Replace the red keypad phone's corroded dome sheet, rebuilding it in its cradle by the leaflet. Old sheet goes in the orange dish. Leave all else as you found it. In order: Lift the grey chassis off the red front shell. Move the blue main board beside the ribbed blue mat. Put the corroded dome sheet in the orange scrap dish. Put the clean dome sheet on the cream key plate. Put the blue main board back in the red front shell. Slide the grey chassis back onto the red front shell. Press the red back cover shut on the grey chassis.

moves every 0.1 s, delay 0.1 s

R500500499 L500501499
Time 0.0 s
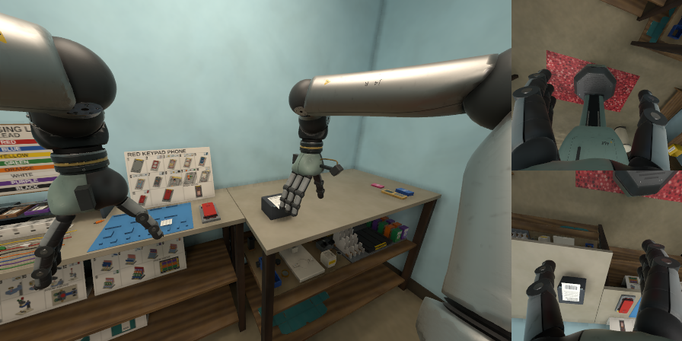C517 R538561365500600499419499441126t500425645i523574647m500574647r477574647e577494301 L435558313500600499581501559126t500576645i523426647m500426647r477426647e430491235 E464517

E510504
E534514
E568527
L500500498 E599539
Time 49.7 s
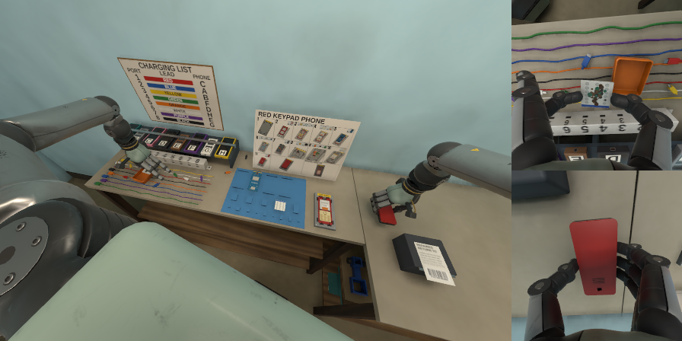C551 R629657329500600500402500520050t500466644i523533646m500533646r477534646e623550261 L374654377501600500407501536038t500528629i523406637m500473631r477403634e379555307 E527550

L488499501
hold
hold
hold
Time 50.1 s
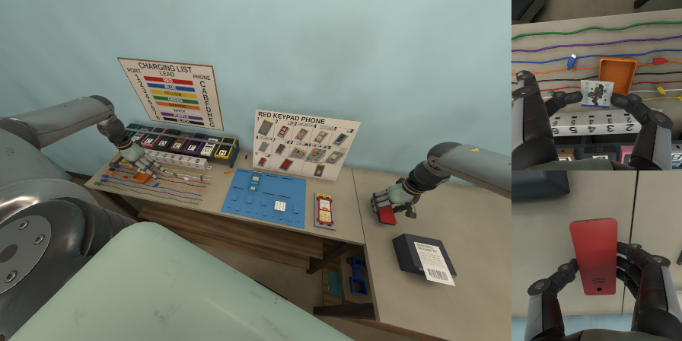C551 R629657329500600500402500520050t500466644i523533646m500533646r477534646e623550261 L371655378500600500407500536038t500528629i523406637m500473631r477403634e379555308 E527550

L493505499
L484512501
L479516502
L480517502500499500500
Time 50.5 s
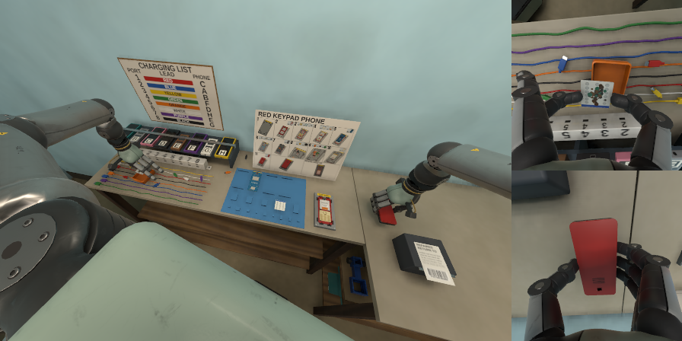C551 R629657329500600500402500520050t500466644i523533646m500533646r477534646e623550261 L365660379500600500407500536038t500528629i523406637m500473631r477403634e382556312 E527550

L486515500
L493512499
L498511497
L500510497
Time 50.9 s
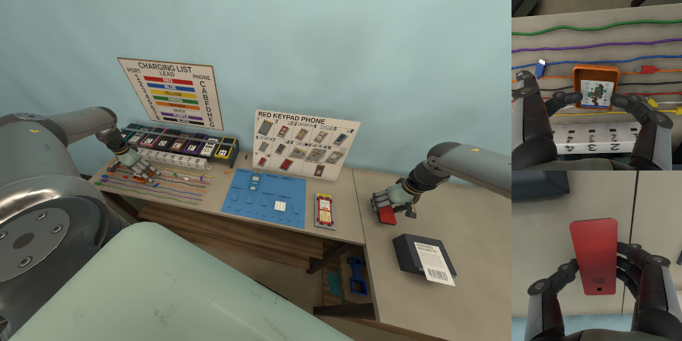C551 R629657329500600500402500520050t500466644i523533646m500533646r477534646e623550261 L361666380500600499406501535038t500528629i523406637m500473631r477403634e386558316 E527550

Rt500530491i500481495m500481495r500481495 L501506497
hold
hold
hold
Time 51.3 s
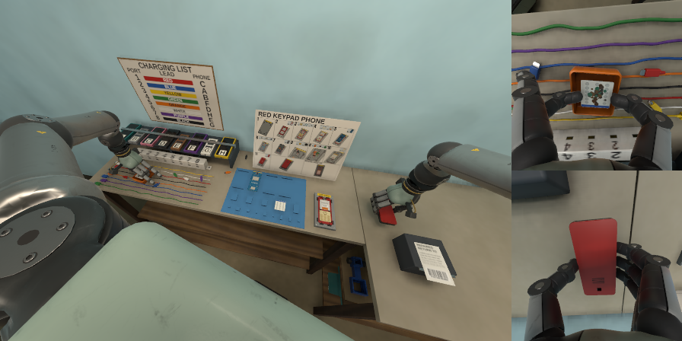C551 R629657329500600500402500520050t500465645i523533646m500533646r477533646e623550261 L361668380500600499406501535038t500528629i523406637m500473631r477403634e387560316 E527550

Lt500499500i500498498m500502499r500499499
Lt500500501i500499500m500501500r500499500
Lt500501500m500499500
Li500499499
Lt500502499m500498500r500500501
